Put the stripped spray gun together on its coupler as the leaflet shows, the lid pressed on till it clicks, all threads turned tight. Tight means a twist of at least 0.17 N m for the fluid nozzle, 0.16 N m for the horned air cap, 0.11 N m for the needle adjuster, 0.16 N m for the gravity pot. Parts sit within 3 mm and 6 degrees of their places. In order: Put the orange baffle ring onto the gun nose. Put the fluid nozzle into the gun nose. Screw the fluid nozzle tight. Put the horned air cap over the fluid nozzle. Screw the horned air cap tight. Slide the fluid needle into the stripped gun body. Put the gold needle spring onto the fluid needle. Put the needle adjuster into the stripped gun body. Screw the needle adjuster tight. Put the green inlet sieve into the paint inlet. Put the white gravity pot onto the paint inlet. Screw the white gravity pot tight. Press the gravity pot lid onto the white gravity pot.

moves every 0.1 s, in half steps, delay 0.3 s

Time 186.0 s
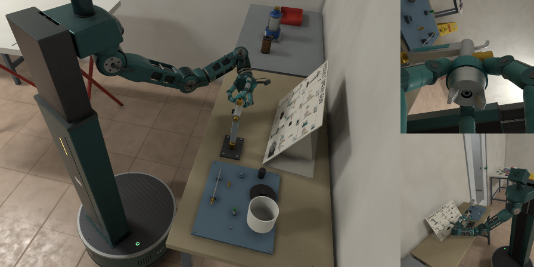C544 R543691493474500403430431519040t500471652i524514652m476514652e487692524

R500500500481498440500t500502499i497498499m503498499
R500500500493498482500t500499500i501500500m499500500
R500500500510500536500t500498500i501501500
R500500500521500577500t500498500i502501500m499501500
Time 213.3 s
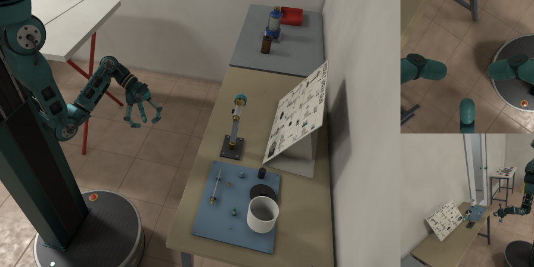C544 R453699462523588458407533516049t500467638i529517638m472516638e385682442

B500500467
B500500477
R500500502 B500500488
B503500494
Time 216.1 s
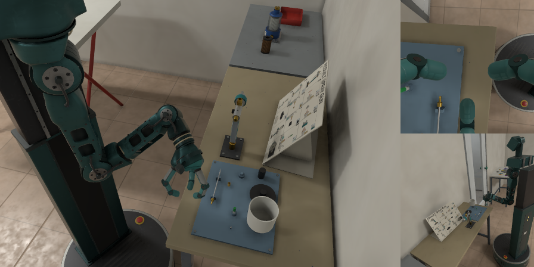C544 R493699387501588452425533558049t500467638i529517638m472516638e424682401

R560538562537466509500i490494499m509495499
R567542569543462510500t500506500i495497500
R563540566541462508500t500499500i499500500m501500500
R556534559538466505500t500502498i496498497m504498497
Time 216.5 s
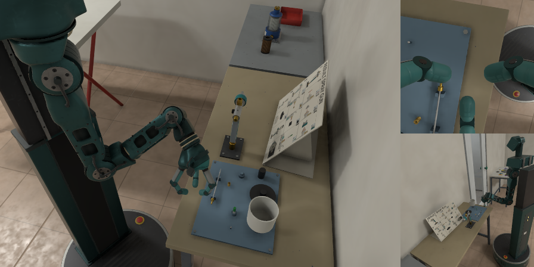C544 R500704393502593464417522551036t500474637i523513637m477513637e428681402

R539524544528476503500t500500499i498499500m502499500
R525516529520484502500t500501499i497498499m503498499
R512508514t500506497i492495495m508495495
Rt500501500i499499500m501499500
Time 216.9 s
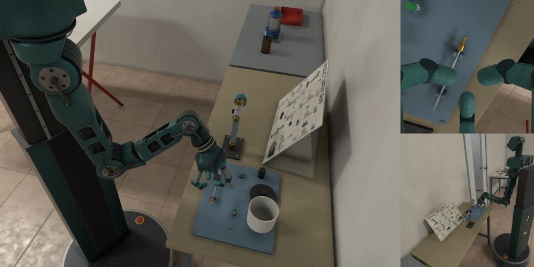C544 R512712407501600491405504532025t500478636i518510636m482510636e436680403

R500500500502500500500t500504498i495497497m505497497
Rt500498503i505503504m495503504
Rt500499502
hold
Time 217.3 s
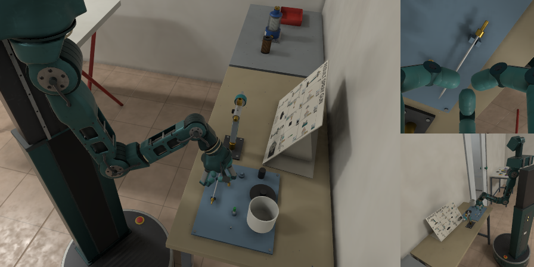C544 R516714411500600499403500525013t500483634i512507633m488507633e438680403

R500506500i502501501m498501501
R500516500
R500530500
R500540498
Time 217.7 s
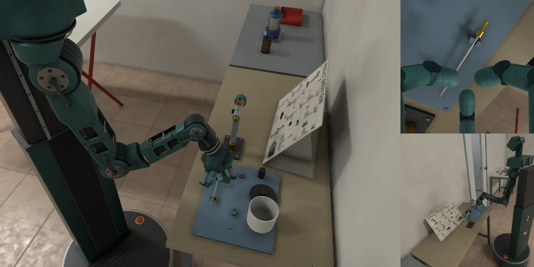C544 R516714411500600500403500525020t500482636i516509636m484509636e438680403

R498546498
R500546498
R500540500
R500532500
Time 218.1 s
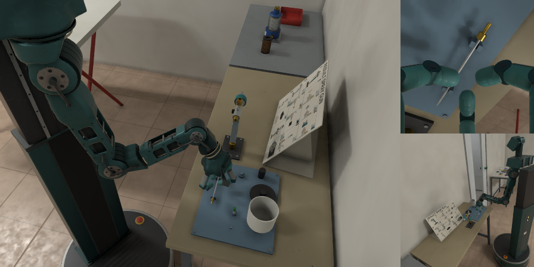C544 R516720411500600500403500525021t500481636i516509637m484509637e437680403

R500520500
R500510500
hold
hold
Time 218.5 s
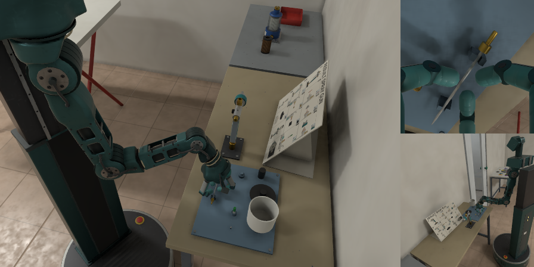C544 R516728411500600500403500525021t500481636i516509637m484509637e435680403

Rt500503500i498499500m503498500
Rt500505500i496497500m505497500
Rt500505500
Rt500504500i495497500m505497500
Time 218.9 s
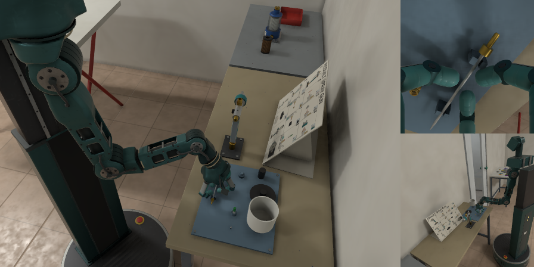C544 R516729411500600500403500525021t500481636i516509637m484509637e434681403

Rt500504500i495497500m505497500
Rt500504500i495497500m505497500
Rt500504500i495497499m505497499
Rt500499500i495497500m505497499
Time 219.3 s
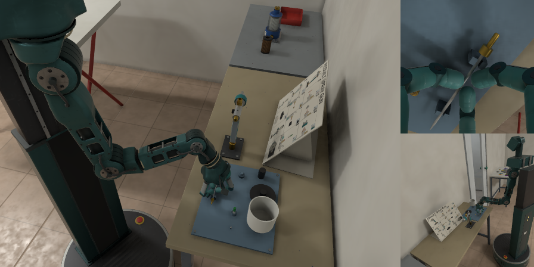C544 R516729411500600500403500525009t500487636i511507637m489506637e434681403

Rt500501499i498499499m502499498
Rt500503497i496498496m504498496
Rt500504497m505497495
R500500500t500504498
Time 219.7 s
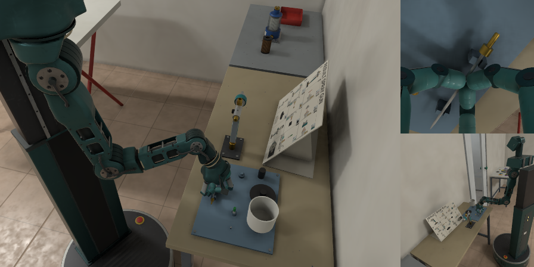C544 R516729411500600500403500525003t500488637i507504638m493504638e434680403

R500496500i495497497
R500488500
R500480500
R500470500t500503498
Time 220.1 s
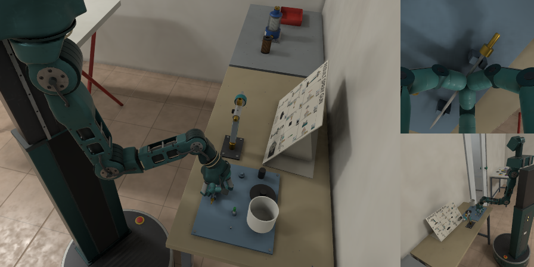C544 R516729411500600500403500525002t500490636i508504636m493504636e434681403

R500460500
R500452500
R500450500
R500460500
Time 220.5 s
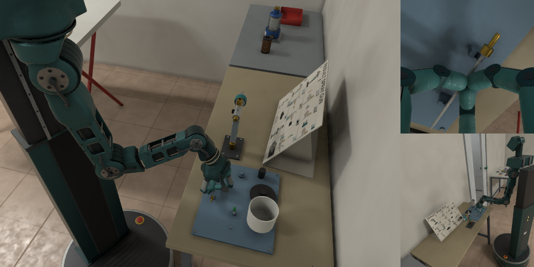C544 R516724411500600500403500525001t500491636i508504637m493504637e435680403

R502472500
hold
R500496500
hold
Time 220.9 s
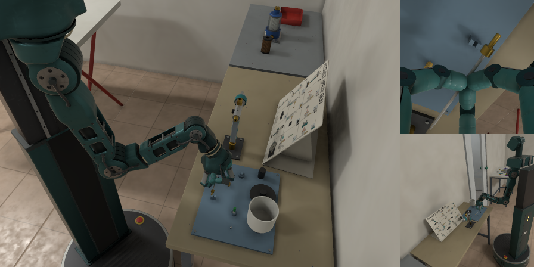C544 R516716411500600500403500525001t500491636i508504637m493504636e437680403

hold
R504492509
R511482518500500502500
R520468534501500504500
R528458548503500507500
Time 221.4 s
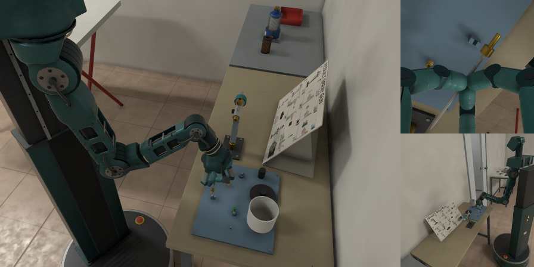C544 R516714411500600500403500525001t500491636i508504637m493504636e438680403

R535442563505500507500
R536434572504500509500
R532434569502500509500
R526444558503500507500
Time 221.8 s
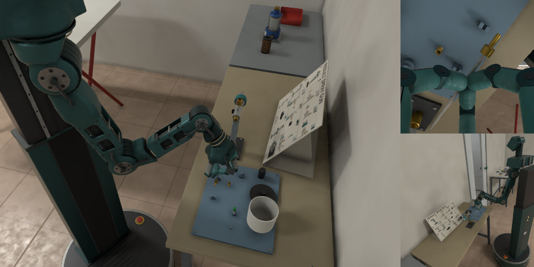C544 R519709418497600501403497525001t500491636i508504637m493504636e445678406

R519460542503502505500
R511474526
R506486511
R501494504
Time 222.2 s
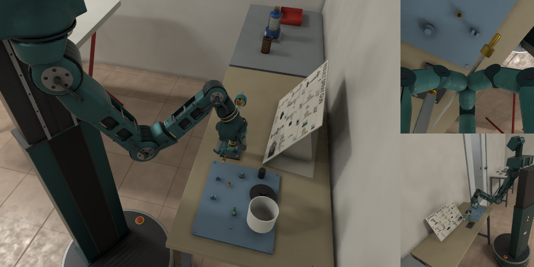C544 R525696431492600503404491525001t500491636i508504637m493504636e460671414

hold
hold
R502500502
R503500505
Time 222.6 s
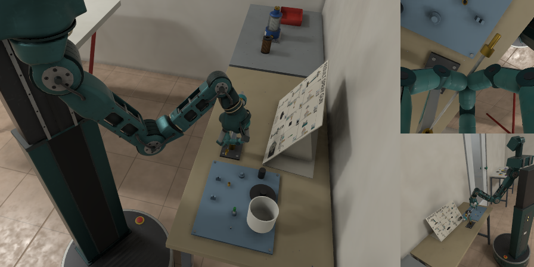C544 R527692435491599504404490526001t500491636i508504637m493504636e463669417

R504500511
R504500513502498500500
R503500515
R505500515
R505500517
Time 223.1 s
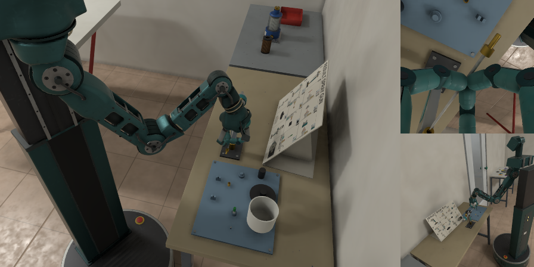C544 R527692436491599504404490526001t500491636i508504637m493504636e464668417

R503500515
R502500511
R503500507
R501500504
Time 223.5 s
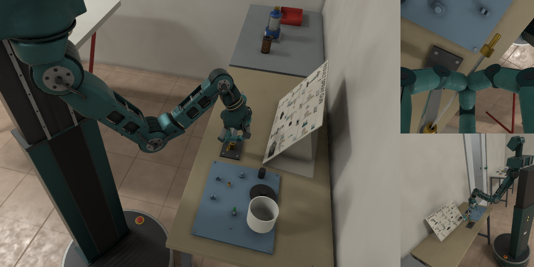C544 R528693439490599505404490525001t500491636i508504637m493504637e465667419

hold
hold
hold
R501498504
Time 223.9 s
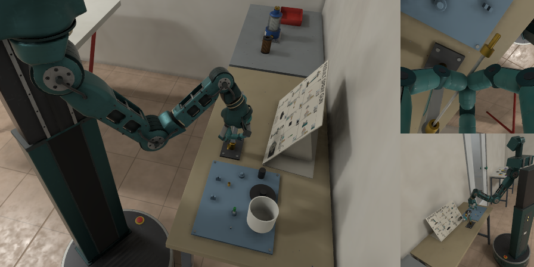C544 R529693441491599505404490525001t500491636i508504637m493504637e465667419

R504498511
R506500523
R508500532
R509500538
R511498539
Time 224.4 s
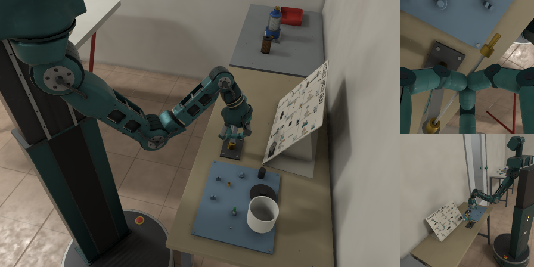C544 R529692442491599505404490525001t500491636i508504637m493504637e466666420

R510500536
R510498536
R508500532
R506500525
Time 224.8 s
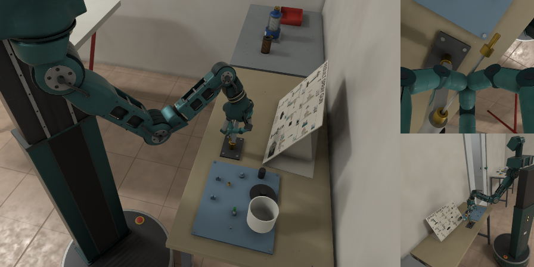C544 R531693449490599505404490525001t500491636i508504637m493504636e467664424

R503500515
R502498509
R501498504
R502500502
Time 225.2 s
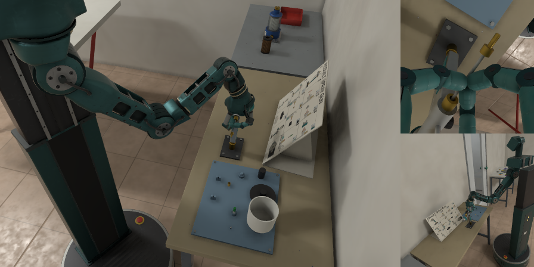C544 R533693456490599505404490525001t500491636i508504637m493504636e469661428

hold
hold
hold
Rt500500499i498499498m502499498
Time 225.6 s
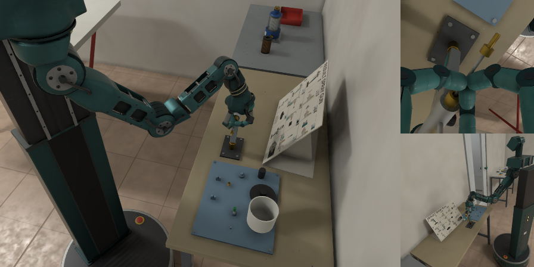C544 R533693457491599505404490525001t500491636i508504637m493504637e470661428

Rt500495500i504502499m496502499
Rt500492501i507504500m492505500
Rt500492501i507504501m491505501
Ri505503501m494503501
Rt500499500
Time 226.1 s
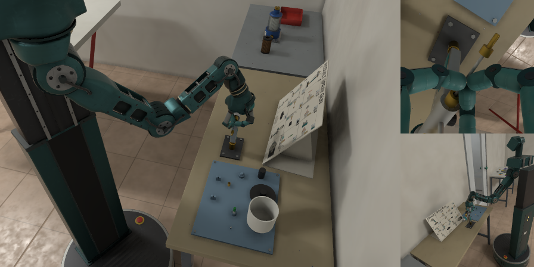C544 R533693457491599505404490525005t500488636i509505636m492505636e470661428

hold
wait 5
R502500498
R502498498
R502492498
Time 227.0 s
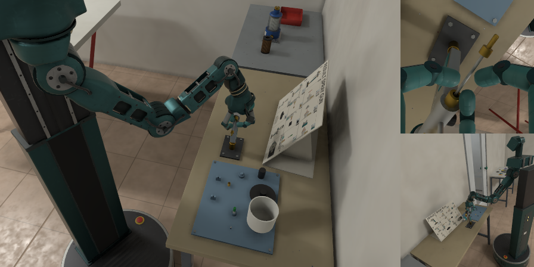C544 R533693457491599505404490525019t500482637i515509637m484509637e470661428

R502484498
R501468496498502498500
R498452491499506494500t500503500i497498500m503498500
R487440479500510488500t500506500i495497500m505497500
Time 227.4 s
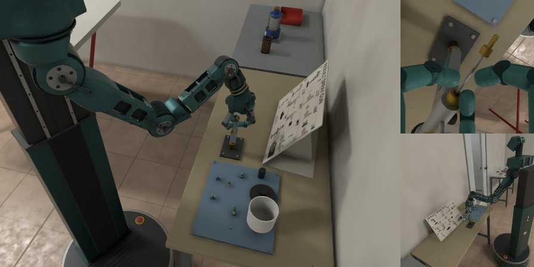C544 R533692457491599505404490525019t500482637i515509637m484509637e470660428

R478438465503514486500
R469458450505514493500t500505500i495497500m505497500
R465488435511510504500t500504500i495497500m505497500
R466536429520500522500t500505500i495497500m505497500
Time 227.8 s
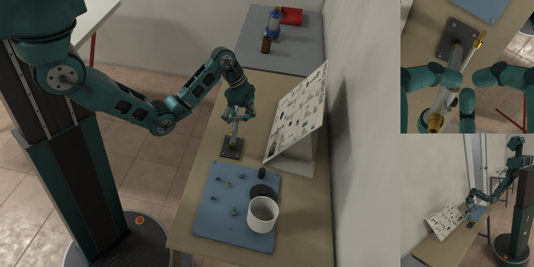C544 R532681454497600505405496530012t500487637i512507637m487507637e470660429

R472572430532492536500t500505500i495497500m505497500
R474594440546486547500t500501499i498499498m502499498
R476594453558488547500t500503497i495497496m505497496
R478578463570496541500t500504497i495497496m505497496
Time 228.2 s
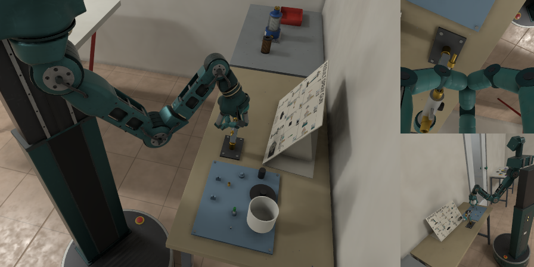C544 R525682442491598516407486533000t500492637i507504638m492504637e468665421

R483556470579506535500t500504498
R496524475583522525500
R510500477581536515500
R526476482568548504500
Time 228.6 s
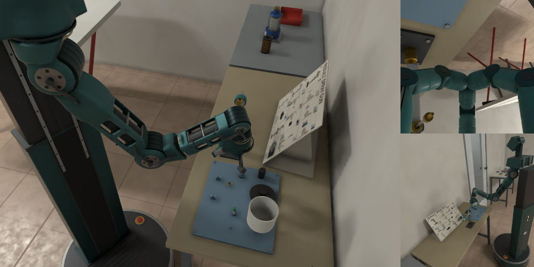C544 R520699434460575553416447512000t500492637i507504638m493504637e466669404

R534460490555556498500
R533456508543562498500
R526466523535562500500
R514482533529554507500
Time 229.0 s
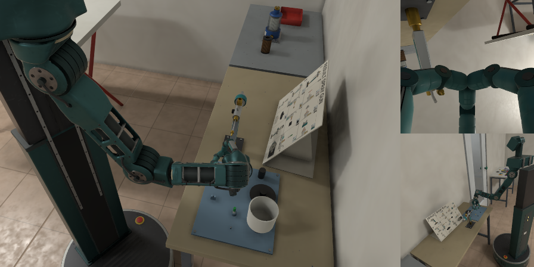C544 R524697430475533591423436501000t500492637i507504638m493504638e461671392

R504498533526544511500
R498512524524530515500
R496518513520518512500
R497512506513508508500
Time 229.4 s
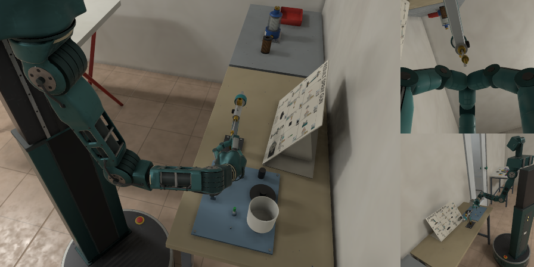C544 R529690434510512599427434515000t500492637i507504638m493504638e446678394

hold
R500500500500500500500
hold
hold
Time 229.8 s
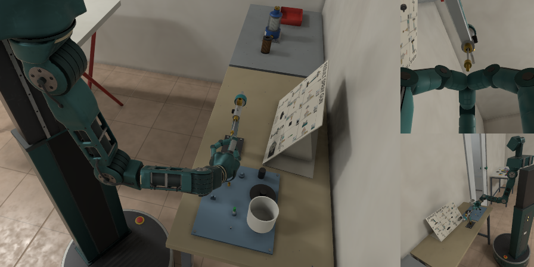C544 R529693438525499597435425516000t500492637i507504638m493504638e438680397

R501500506
R502500513
R504500521
R507500526
R507498528
R507498526
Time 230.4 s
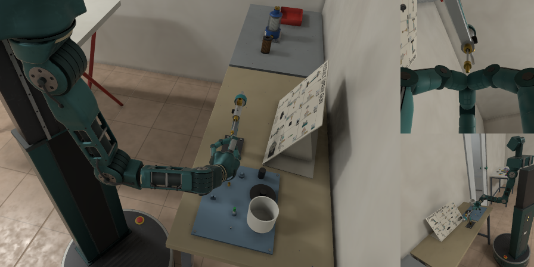C544 R529693439525500597435426516000t500492637i507504638m493504638e438680397

R507498526
R507500528
R508500534t500505497i493496495m507496495
R510500536
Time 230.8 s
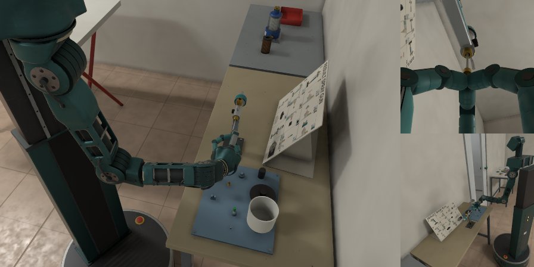C544 R530692444525500597435426516000t500492637i507504638m493504638e439680398

R510498536
R508498534
R507500528t500504497i494497496m506497496
R506500523
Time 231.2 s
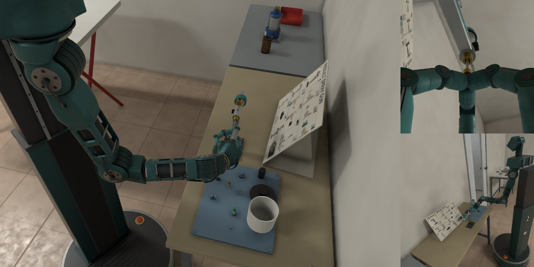C544 R532692451525499597435426516000t500492637i507504638m493504637e440679399

R505500517
R504500513m505497497
R502500509
R501500506
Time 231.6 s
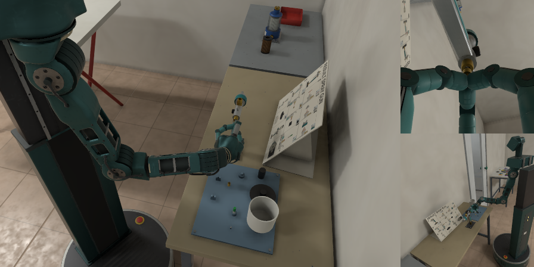C544 R534692457525499597435426516000t500492637i507504638m493504637e442679401

hold
Rm506497496
Ri493496495
hold
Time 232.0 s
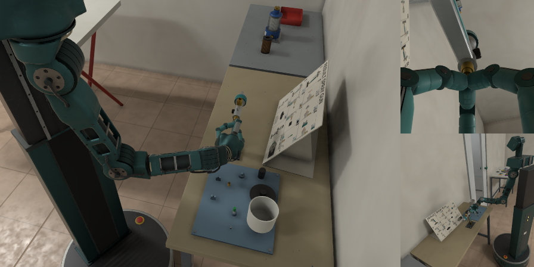C544 R534692458525500597435426516000t500492637i507504638m493504637e442679401

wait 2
Rt500503498i495497496m505497497
Rt500501499i498499499m502499499
Rt500499500i501500500m499500500
Rt500498500i501501500m499501500
Rt500497500i502501500m498501500
Rt500497500i503502500m497502500
Rt500495500i505503500m495503500
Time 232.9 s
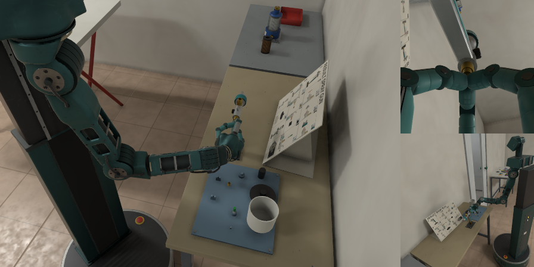C544 R534692458525500597435426516000t500492637i507504638m493504637e442679401

Rt500494500i506503500m493504500
Ri504502499m496502499
Rt500498499
hold
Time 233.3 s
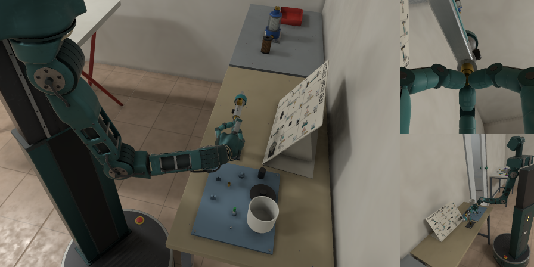C544 R534692459525500597435426516007t500488637i510506638m490506637e442679401

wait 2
R500500498
R501500496t500497500i502501500m498501500
R498502489498500500500i503502500
R495504483494500499500m498501500
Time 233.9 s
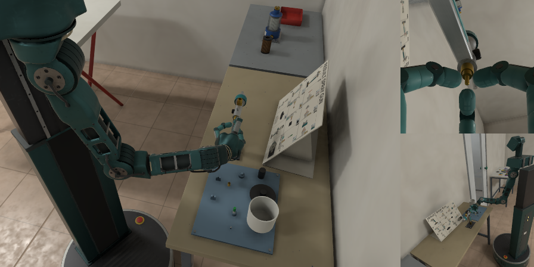C544 R534692459525500597435426516016t500484636i514508637m486508636e442679401

R495510471485496495500t500499500
R497518459471492493500
R499530451451486489500
R499540449435482488500
